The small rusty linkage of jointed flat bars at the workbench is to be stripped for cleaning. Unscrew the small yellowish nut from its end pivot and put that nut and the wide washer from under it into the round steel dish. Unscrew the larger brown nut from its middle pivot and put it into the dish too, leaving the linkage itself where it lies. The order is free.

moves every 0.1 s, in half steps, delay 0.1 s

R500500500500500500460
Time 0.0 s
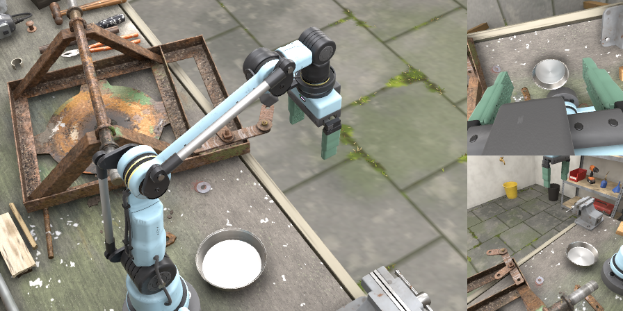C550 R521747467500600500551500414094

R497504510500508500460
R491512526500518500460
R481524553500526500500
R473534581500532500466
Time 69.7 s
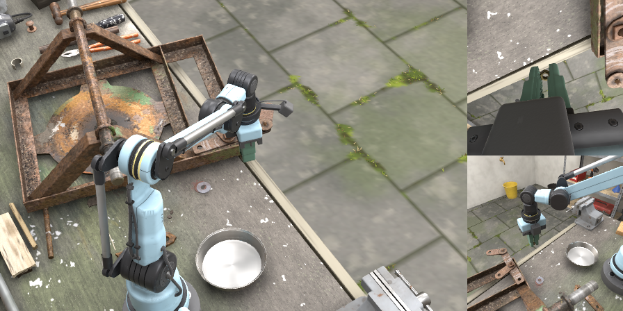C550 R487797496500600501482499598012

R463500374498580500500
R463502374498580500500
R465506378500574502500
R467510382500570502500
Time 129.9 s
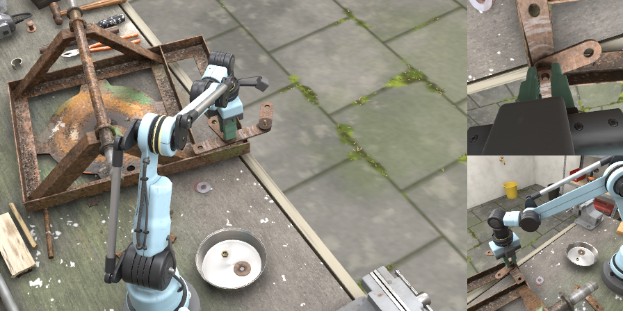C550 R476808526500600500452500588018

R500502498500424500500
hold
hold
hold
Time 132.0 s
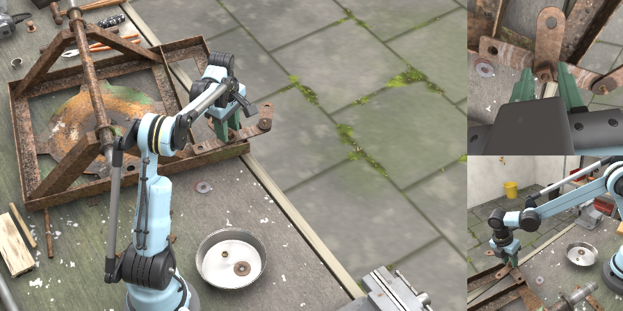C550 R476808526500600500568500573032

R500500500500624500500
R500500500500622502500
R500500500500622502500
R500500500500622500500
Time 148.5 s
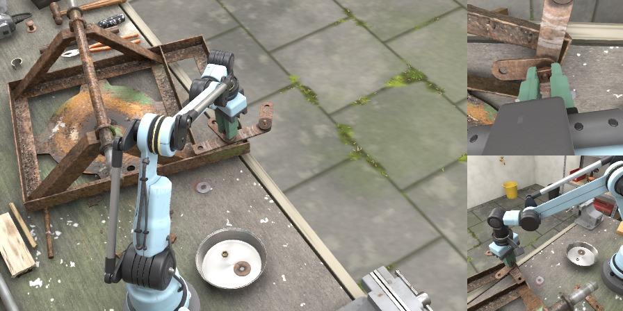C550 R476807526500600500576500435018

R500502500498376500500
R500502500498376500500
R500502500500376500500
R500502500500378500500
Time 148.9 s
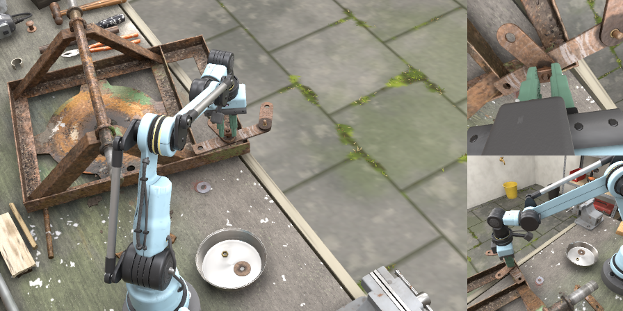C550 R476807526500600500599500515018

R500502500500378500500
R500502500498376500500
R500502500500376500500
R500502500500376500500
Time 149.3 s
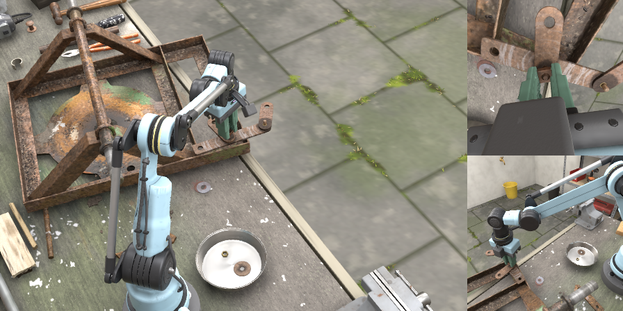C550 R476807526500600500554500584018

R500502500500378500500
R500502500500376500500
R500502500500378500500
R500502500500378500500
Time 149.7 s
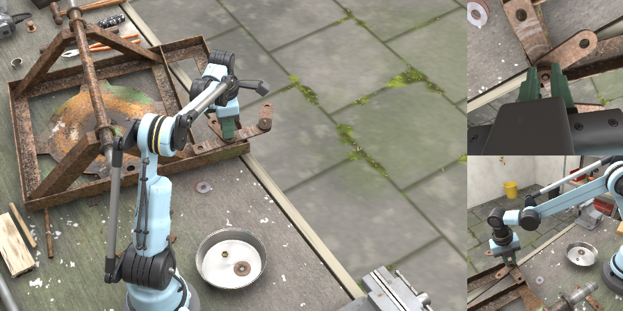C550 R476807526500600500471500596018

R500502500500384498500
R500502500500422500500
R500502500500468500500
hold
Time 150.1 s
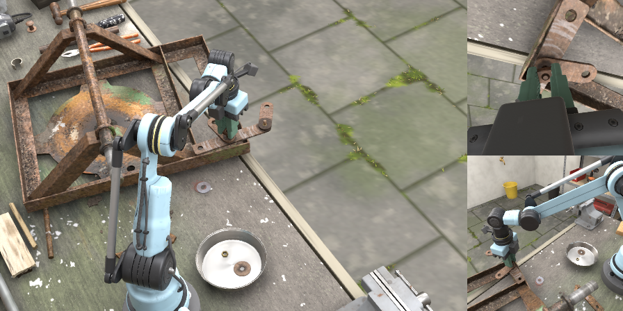C550 R476807525500600500414500551018

hold
R500502500500502500514
hold
hold
hold
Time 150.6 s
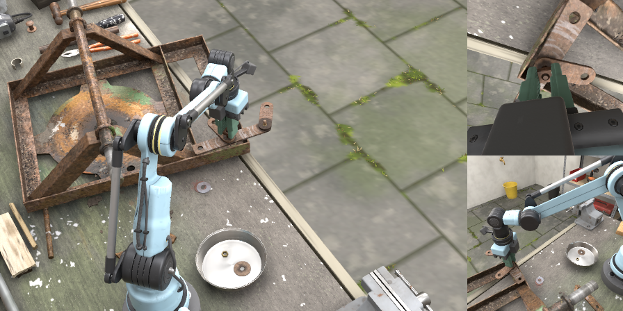C550 R476807525500600500413500549021

R500500500500508500500
R500500500500548500500
R500500500500592500500
R500500500500616500500
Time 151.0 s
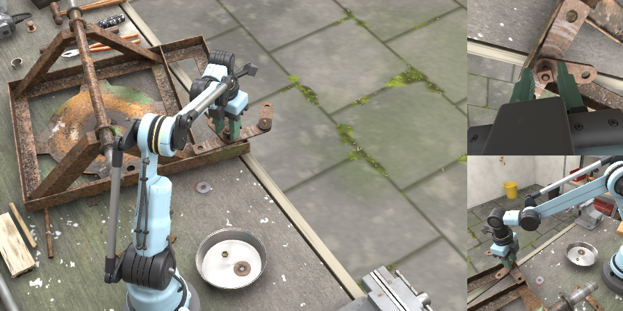C550 R476807525500600500420500560032

R500500500500622500500
R500500500500622500500
R500500500500622500500
R500498500500624500500
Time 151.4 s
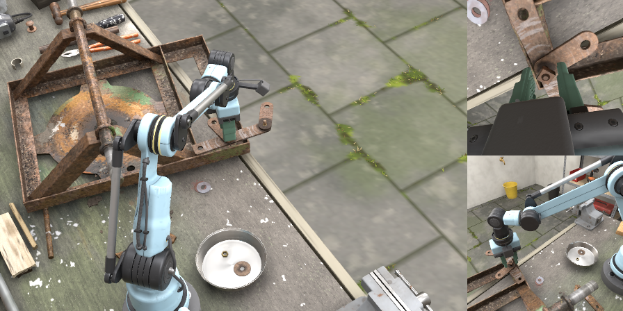C550 R476807526500600500489500599032

R500498500500622500500
R500500500500622500500
R500500500500624500500
R500500500500624500500
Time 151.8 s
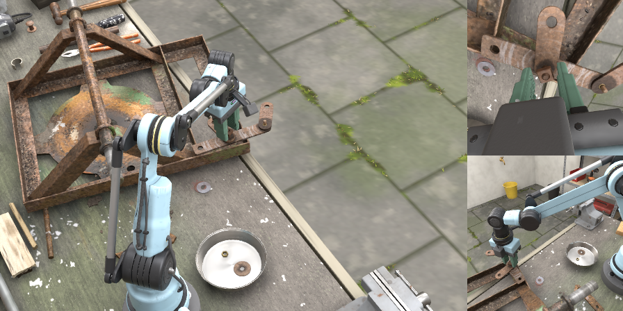C550 R476807525500600500568500573032

R500500500500622500500
R500500500500622500500
R500500500500622500500
R500500500500622500500
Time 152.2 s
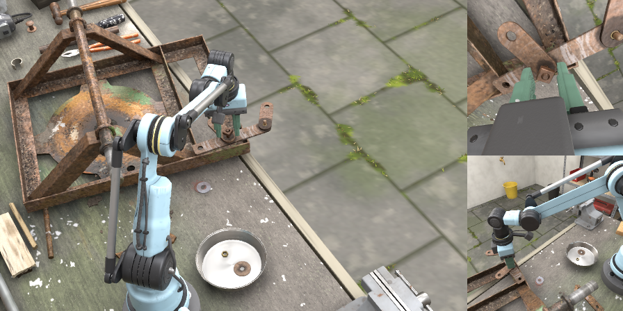C550 R476807525500600500600500496032

R500500500500622500500
R500500500500624502500
R500500500500624502500
R500500500500624500500
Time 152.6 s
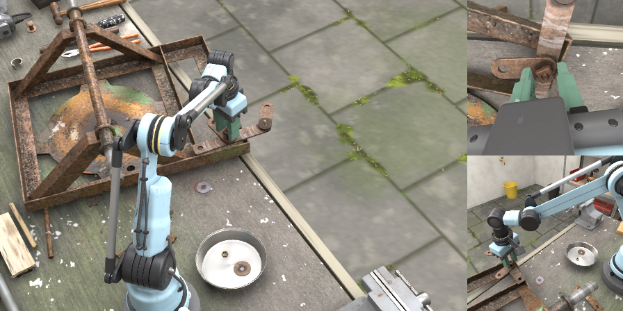C550 R476807526500600500563500422032

R500500500500624500500
R500500500500624500500
R500500500500614500500
R500500500500576500500
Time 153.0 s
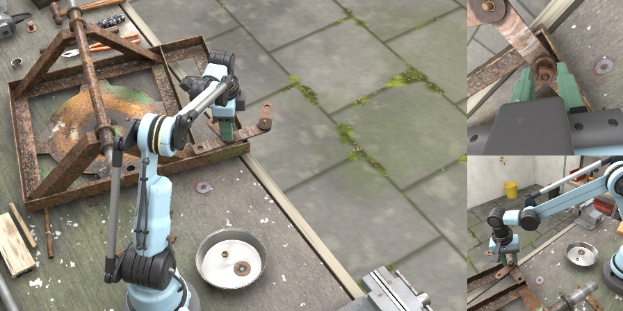C550 R476807525500600500482500402032

hold
hold
hold
R500500500500500500468
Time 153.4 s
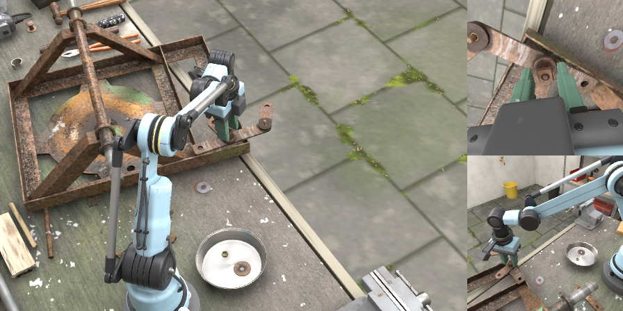C550 R476807525500600500451500413032

hold
hold
hold
hold
hold
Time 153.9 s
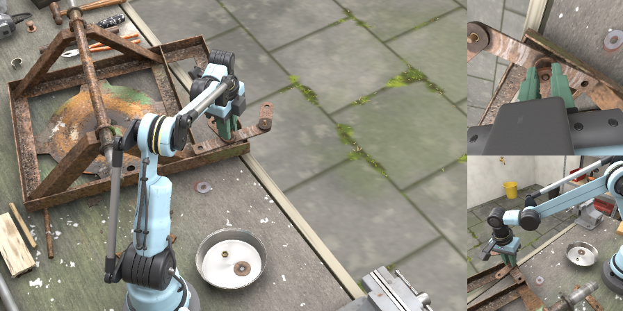C550 R476807526500600500451500413018

R500500500500474500500
R500500500500428500500
R500500500500392500500
R500500500500380500500
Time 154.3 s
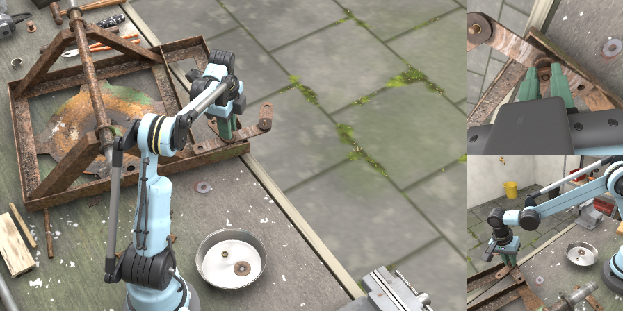C550 R476807526500600500470500405018

R500500500500378500500
R500502500500376500500
R500502500500376500500
R500502500500376500500
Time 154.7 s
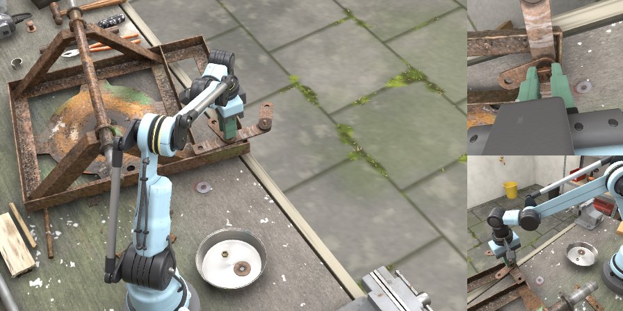C550 R476807526500600500551500414018

R500502500500378500500
R500502500500378500500
R500500500500376500500
R500500500500376500500
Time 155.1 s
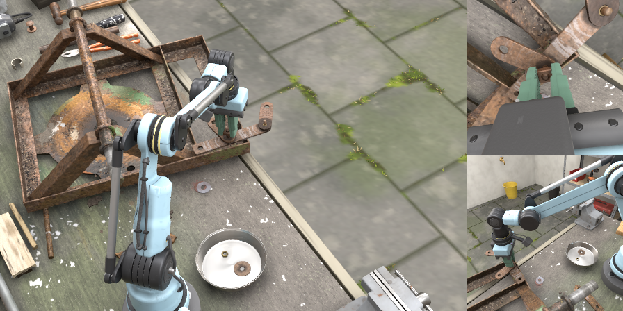C550 R476807526500600500598500483018

R500500500500376500500
R500500500500378500500
R500500500500378500500
R500500500500378500500
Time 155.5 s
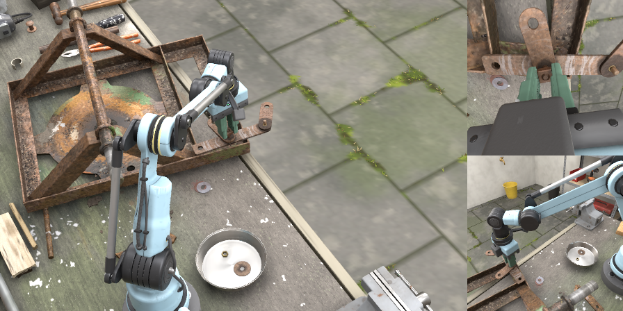C550 R476807526500600500577500564018

R500500500500378500500
R500500500500376500500
R500500500500376500500
R500500500500378500500
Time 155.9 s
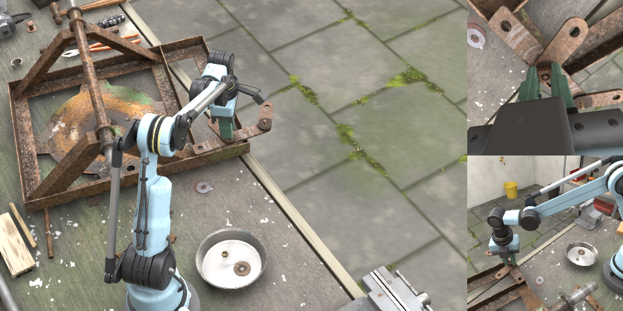C550 R476806526500600500503500600018

R500500500500378500500
R500500500500376500500
R500502500500402500500
R500502500500448500500
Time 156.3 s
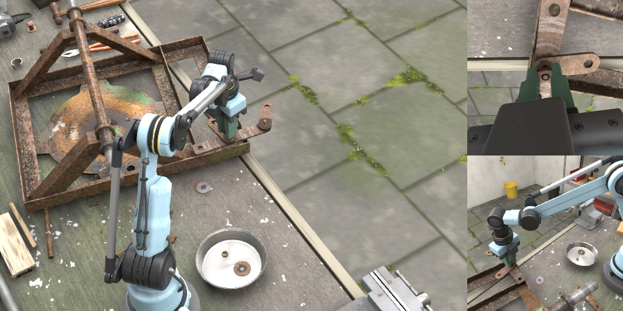C550 R476806526500600500427500568018

hold
R500502500500498500500
hold
R500502500500500500514
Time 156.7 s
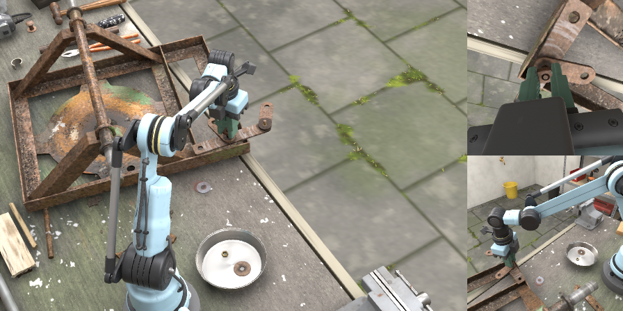C550 R476806525500600500413500549018

hold
hold
hold
hold
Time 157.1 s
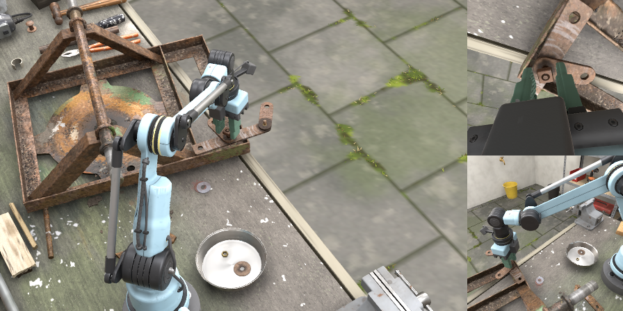C550 R476807525500600500413500549032

hold
R500500500500508500500
R500498500500548500500
R500498500500592500500
R500500500500616500500
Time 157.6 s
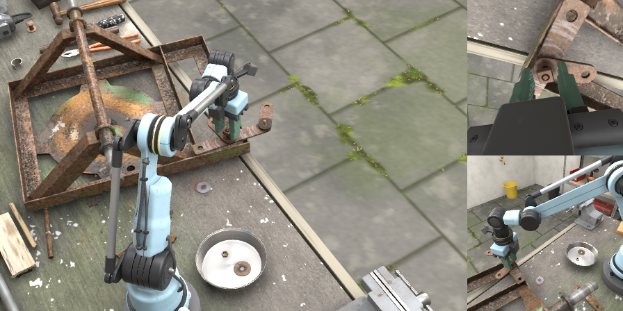C550 R476807526500600500420500559032

R500500500500622500500
R500500500500624500500
R500500500500622500500
R500500500500622500500
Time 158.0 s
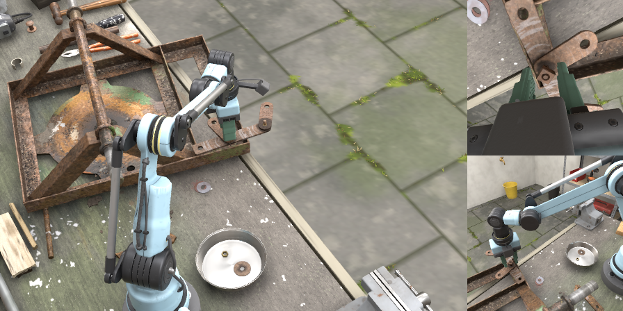C550 R476806526500600500490500599032

R500500500500622500500
R500500500500624500500
R500500500500624500500
R500500500500624500500
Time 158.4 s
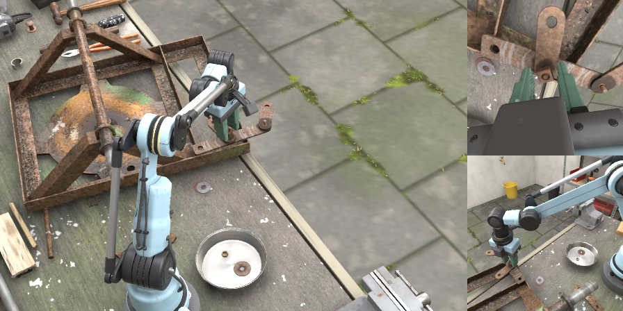C550 R476806525500600500568500574032

R500500500500622500500
R500500500500622500500
R500500500500622500500
R500500500500624500500
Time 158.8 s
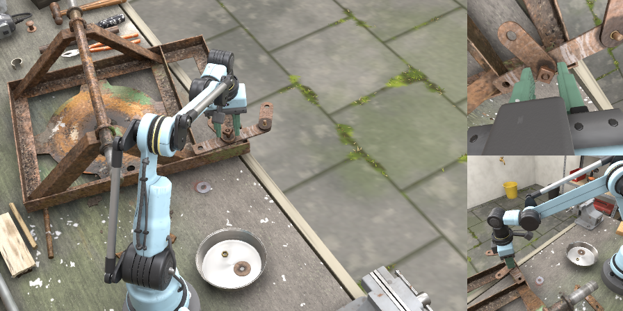C550 R476806525500600500600500497032

R500500500500624500500
R500500500502624500500
R500498500502624500500
R500498500500624500500
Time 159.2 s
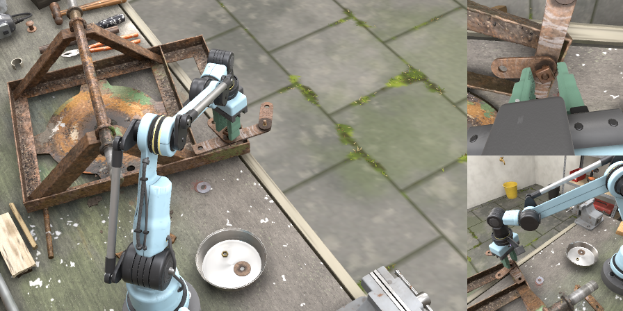C550 R476806526500600500563500423032

R500500500500622500500
R500500500500624500500
R500500500500616500500
R500500500500576500500
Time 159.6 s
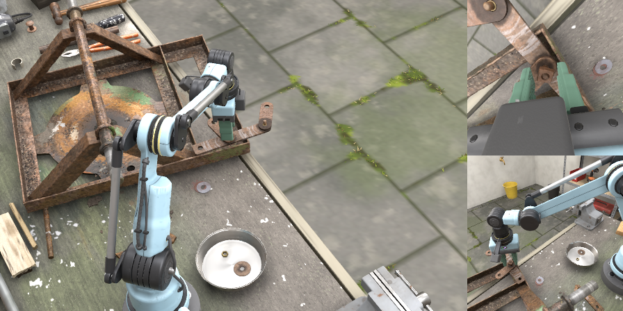C550 R476806525500600500482500402032

hold
R500500500502506500500
hold
R500500500500500500500
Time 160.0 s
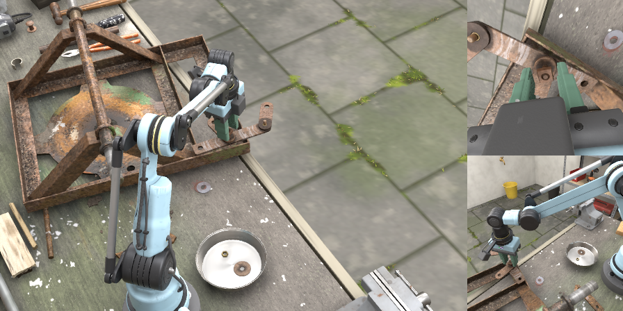C550 R476806526500600500451500413032

hold
R500500500500500500468
hold
hold
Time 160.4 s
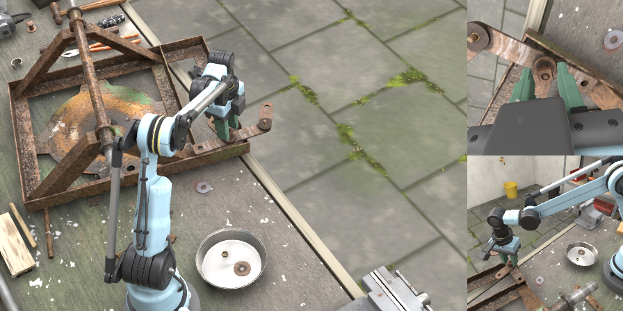C550 R476806526500600500451500413032

hold
hold
hold
R500500500500474500500
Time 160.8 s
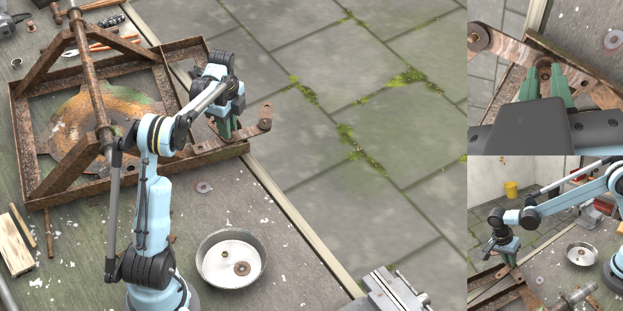C550 R476806525500600500450500413018

R500502500500428500500
R500502500500392500500
R500502500500380500500
R500502500500378500500
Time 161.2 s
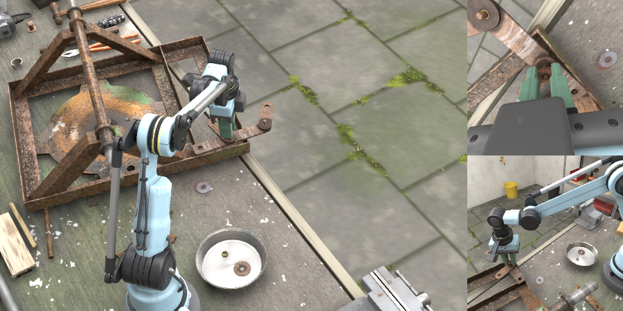C550 R476806526500600500490500400018

R500502500498376500500
R500502500498376500500
R500502500500378500500
R500502500500376500500
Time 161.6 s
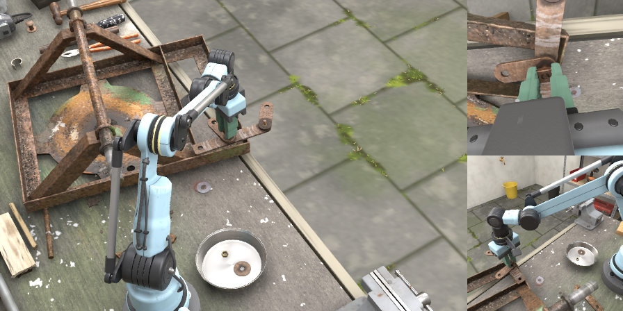C550 R476806526500600500568500427018

R500502500500378500500
R500502500500376500500
R500502500500376500500
R500502500500376500500
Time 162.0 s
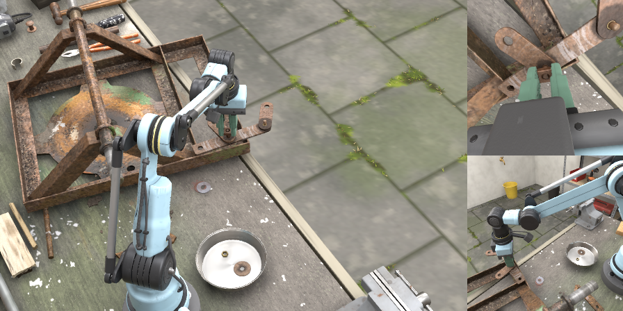C550 R476806526500600500600500504018

R500502500500378500500
R500502500500376500500
R500502500500378500500
R500502500500378500500
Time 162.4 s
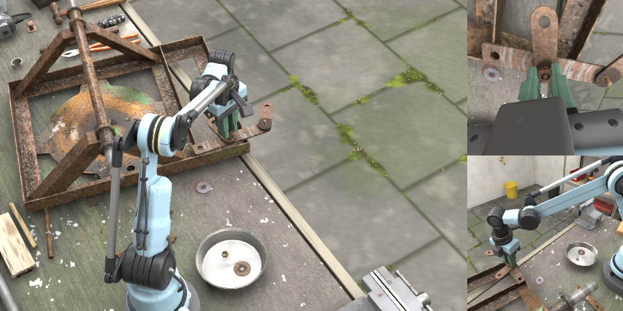C550 R476806526500600500562500578018

R500502500500376500500
R500502500500378500500
R500502500500378500500
R500502500500376500500
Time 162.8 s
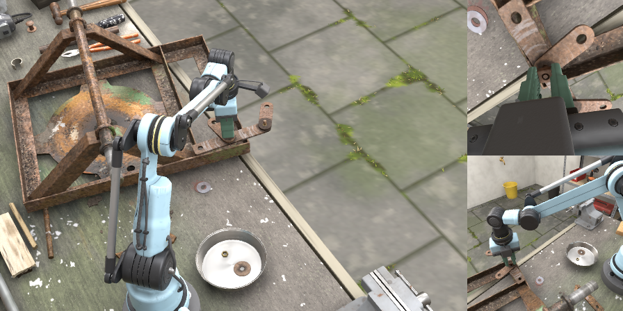C550 R476806526500600500482500598018

R500502500500376500500
R500502500500402500500
R500502500500448500500
hold
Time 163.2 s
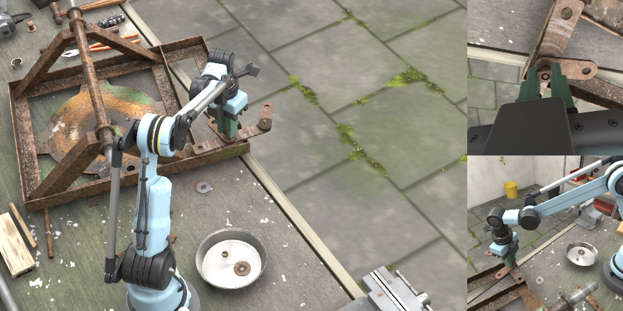C550 R476806525500600500417500555018

hold
hold
R500502500500500500514
hold
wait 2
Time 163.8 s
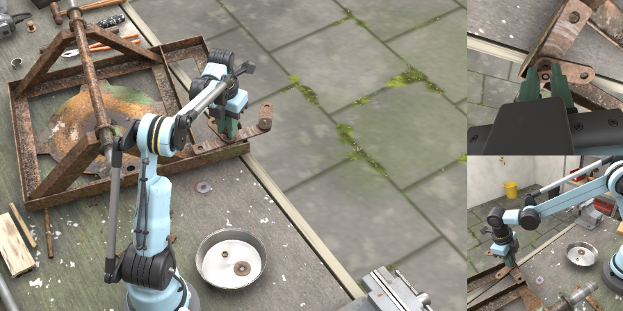C550 R476806525500600500413500549018

hold
hold
R500500500500526500500
R500500500500572500500
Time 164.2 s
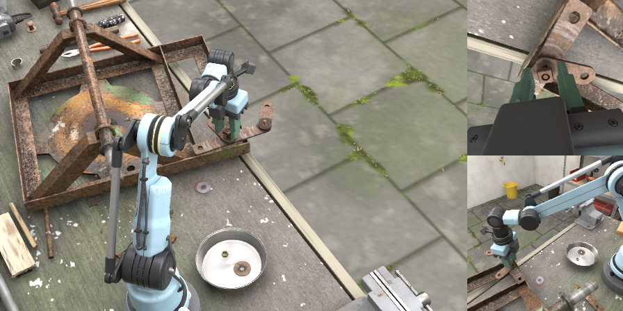C550 R476806525500600500414500550032

R500500500500608500500
R500500500500620500500
R500500500500622500500
R500500500500624500500
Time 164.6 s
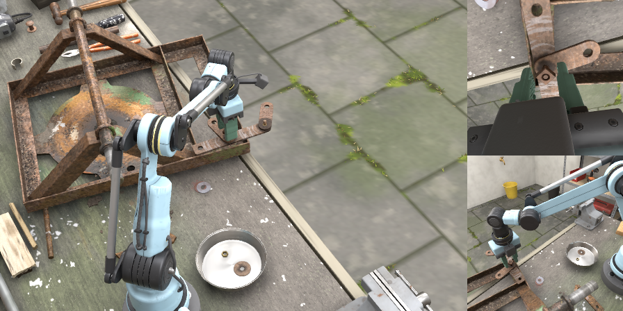C550 R476806525500600500468500595032

R500500500500624500500
R500498500500622500500
R500498500500622500500
R500500500500624500500
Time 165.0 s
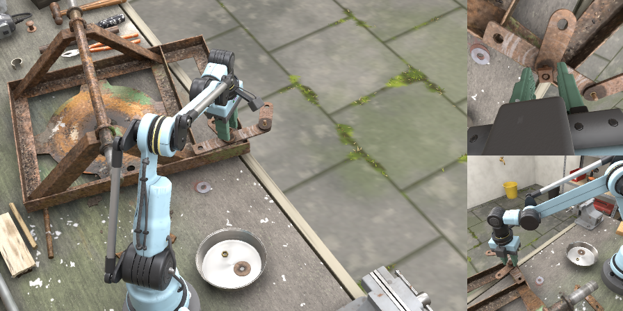C550 R476806525500600500551500586032

R500500500500624500500
R500500500500624500500
R500500500500622500500
R500500500500624500500
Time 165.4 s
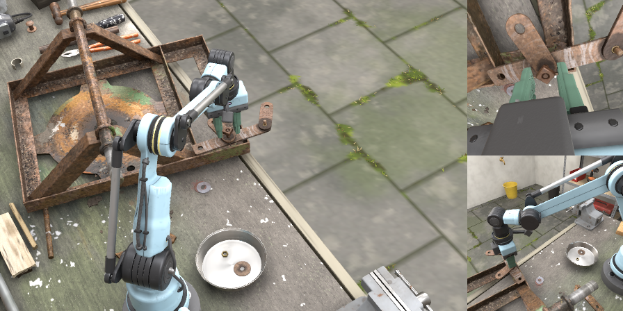C550 R476806525500600500598500518032

R500500500500622500500
R500500500500622500500
R500500500500624500500
R500500500500624500500
